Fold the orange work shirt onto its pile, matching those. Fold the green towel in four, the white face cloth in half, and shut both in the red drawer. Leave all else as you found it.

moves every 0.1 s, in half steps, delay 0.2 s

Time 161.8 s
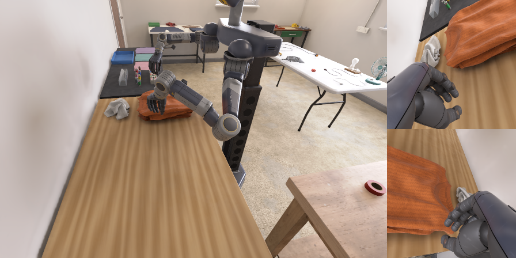C539 R443631569497600491470490405013t515533625i521561626m504561625r488562621l472564609e520581624 L466630441500600499554499416013t515467624i521439625m504439625r488438622l472436609e541613384

B502556500
R503498500 B503561500
B503564500
B503565499
B503564499
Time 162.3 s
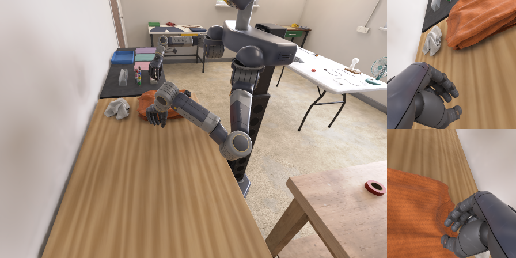C539 R448630542497600491470491405013t515533625i521561626m504561625r488562621l472564609e525581601 L471630414500600500554500416013t515467624i521439625m504439625r488438622l472436609e545613361

B503560500
B502555500
B502548500
B502539500
B502529500
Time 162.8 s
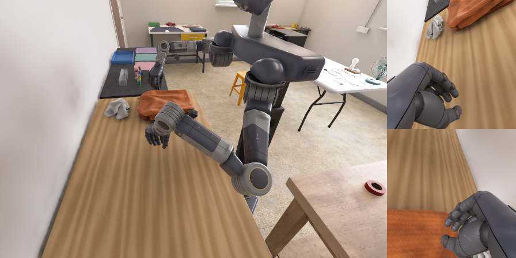C539 R454630509497600492470491405013t515533625i521561626m504561625r488562621l472564609e531581568 L477631381500600500554500416013t515467624i521439625m504439625r488438622l472436609e551613328

B501518500
hold
hold
L502498503t500502501i500498501m500499500r500498500l501498500 B500500500
L510496486498494501500t500510501i500490501m500490500r500490500l501491500
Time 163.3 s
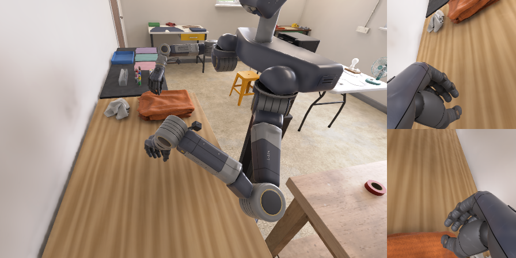C539 R456630495497600492470491405013t515533625i521561626m504561625r488562621l472564609e534581554 L479631367500600500554500416013t515467624i521439625m504439625r488438622l472436609e553613314

L521494463497488502500t500513500i500487500m500487500r500487500l500489500
L535490441496482505500l500490500
L544486427495476506500
L549486424492474506500e579504498
L549486424492472506500e577500502
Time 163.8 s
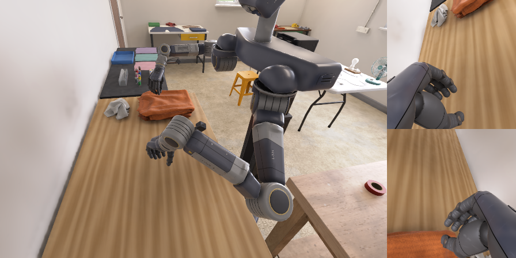C539 R456630495497600491470491405013t515533625i521561626m504561625r488562621l472564609e533581554 L484629358497600497563500422038t514479624i521427625m504426625r487426622l472425610e565614313

L549486424492472506500e575504509
L552486424492472506500e572506515
L551486427492472506500e567506519
L551488430492470506500e562508522
L553488433492470506500e557510526
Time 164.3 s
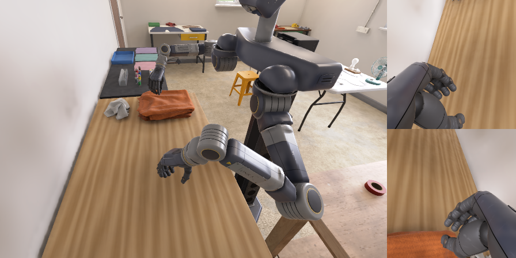C539 R456630496497600491470491405013t515533625i521561626m504561625r488562621l472564609e533581554 L497625337493599489581499442040t514480624i521426625m504426625r487425622l473424610e585616316

L553488436492472506500e545520532
L551488440491472504500e521534537
L550490443487472502500e506538537
L551492444486472500500e505532531
L552490446488472501500e500530527
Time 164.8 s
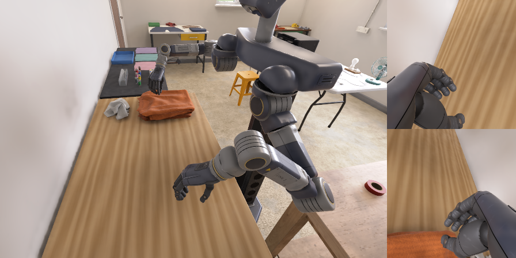C539 R456630496497600491470491405013t515533625i521561626m504561625r488562621l472564609e533581554 L511622319492597479594500466040t514480624i521426625m504426625r487425622l473424610e595623326

L554490448488472501500e490532527
L552492449487472499500e485530528
L552492452487472499500e481528525
L553492453488472501500e477528523
L555494456488472501500e476528522
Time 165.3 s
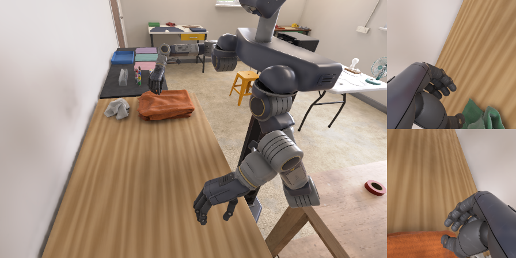C539 R456630496497600491470491405013t515533625i521561626m504561625r488562621l472564609e533581554 L525619304499594466600498492040t514480624i521426625m504426625r487425622l473424610e593631334

L553494460487472499500e475524520
L545494466488476501500e477518516
L536494475490482500500e482514513
L525496483494488499500e486510508
L516498488497492500500e489506505
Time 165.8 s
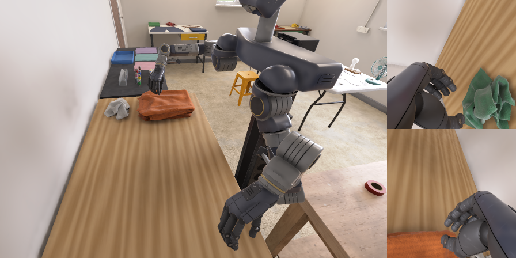C539 R456630496497600491470491405013t515533625i521561626m504561625r488562621l472564609e533581554 L539618293507590457599500517040t514480624i521426625m504426625r487425622l473424610e587638339

L511500495e492504503
Le498502501
hold
hold
hold
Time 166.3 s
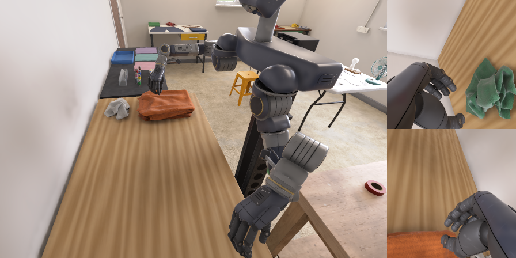C539 R456630496497600491470491405013t515533625i521561626m504561625r488562621l472564609e533581554 L542617291510589456598500522040t514480624i521426625m504426625r487425622l473424610e585638340

hold
L488506496503504500500
L474512491506510501500
L456522487510516500500
L446530482514520500500
L442534480517524500500
L443536481517524500500
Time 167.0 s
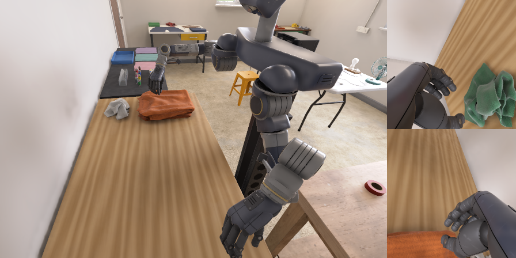C539 R456630496497600491470491405013t515533625i521561626m504561625r488562621l472564609e533581554 L536620289507591459599499515040t514480624i521426625m504426625r487425622l473424610e584638338

L446538482516524501500
L449538482516524501500
L454538483516524501500
L457540484516524501500
L458546486514524500500
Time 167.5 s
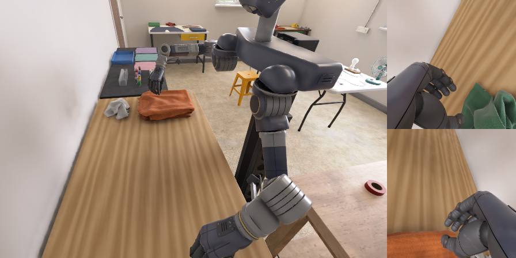C539 R456630496497600491470491405013t515533625i521561626m504561625r488562621l472564609e533581554 L518632284499597475599498490040t514480624i521426625m504426625r487425622l473424610e577634331

L457552484513526498500
L457558484512526496500
L459560483512524496500
L462564485512524496500e476478476
L466564487510524498500e474476474
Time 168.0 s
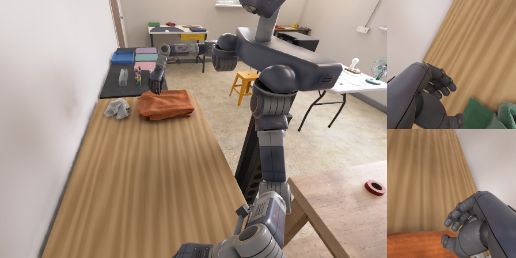C539 R456630496497600491470491405013t515533625i521561626m504561625r488562621l472564609e533581554 L506646280497599489594499466040t514480624i521426625m504426625r487425622l473424610e571630325

L476556490508520497500
L484544492506516498500
L491532494504512499500
L495520496503508498500
L499508498
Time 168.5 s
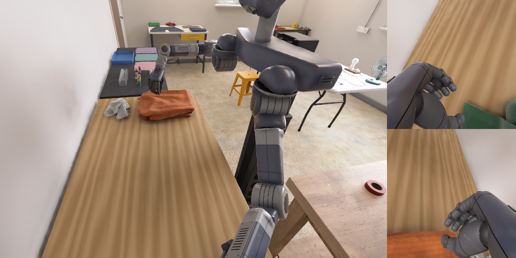C539 R456630495497600491470491405013t515533625i521561626m504561625r488562621l472564609e533581554 L498660278499600498586500450040t514480624i521426625m504426625r487425622l473424610e565625321

L500502500
L501500502
hold
hold
hold
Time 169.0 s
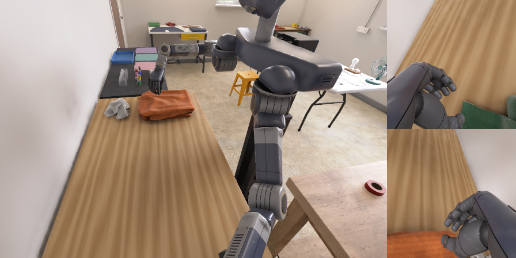C539 R456630496497600491470491405013t515533625i521561626m504561625r488562621l472564609e534581554 L498663277500600500585500447040t514480624i521426625m504426625r487425622l473424610e563623320

hold
L501498502
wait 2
L503512500
L504526499
L504532499
L504530499
L504524499
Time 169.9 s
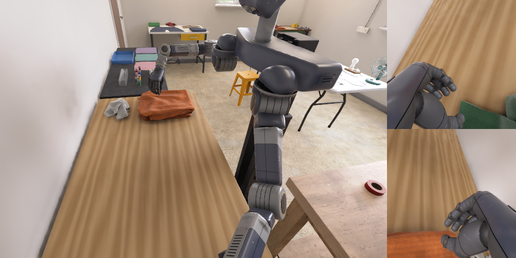C539 R456630496497600491470491405013t515533625i521561626m504561625r488562621l472564609e533581554 L498667277500600500585500447040t514480624i521426625m504426625r487425622l473424610e563624320

L504516499
L503514500
L503514500
L503512500
L501510502
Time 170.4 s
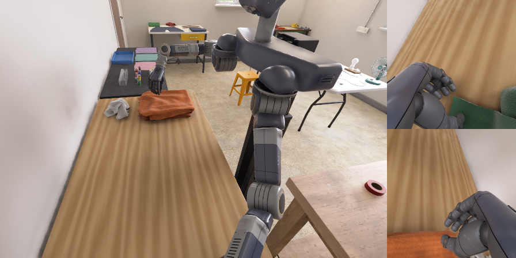C539 R456630496497600491470491405013t515533625i521561626m504561625r488562621l472564609e533581554 L498673277500600500585500447040t514480624i521426625m504426625r487425622l473424610e562625321

L501506502
Lt501500500
hold
hold
Lt501495500i500504500m500505500r500505500l500503500
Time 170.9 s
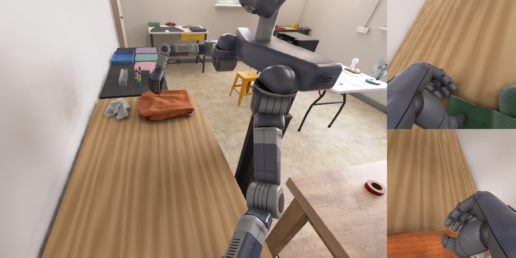C539 R456630496497600491470491405013t515533625i521561626m504561625r488562621l472564609e533581554 L498674277500600499585499447040t515481624i521426625m504426625r487425622l473424610e562625321

hold
Li500504500m500505500r500505500l500503500
Lt500496500i500504500m500506500r500505500l500504500
Lt500496500i500504500m500505500r500505500l500504500
Lt500495500i500504500m500506500r500505500l500504500
Li500504500m500506500r500505500l500505500
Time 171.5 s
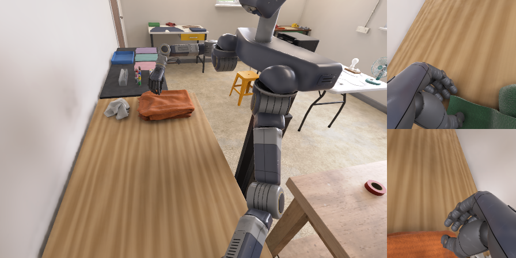C539 R456630496497600491470491405013t515533625i521561626m504561625r488562621l472564609e533581554 L498674277500600499585499447031t515478624i521431625m504433626r488432622l472428610e562625321

Lt501495500i500504500m500506500r500505500l500505500
Lt501494500i500504500m500506500r500505500l500506500
Li500504500m500506500r500505500l500506500
Lt500493500i500504500m500506500r500505500l500506500
Lt500493499i500505500m500506499r500505500l500506500
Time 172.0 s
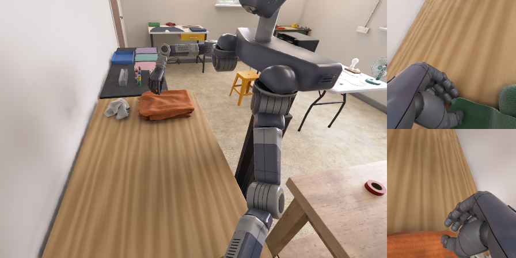C539 R456630496497600491470491405013t515533625i521561626m504561625r488562621l472564609e533581554 L498674277500600499585499447019t515474625i521438625m504443626r487441622l472437610e562625321

Lt500493499i500505500m500506499r500505500l500506500
Lt500493500i500505500m500506500r500505500l500506499
Li500505500m500505500r500506500l500506499
Lt501499500i500505500r500506500l501506500
Li500506499
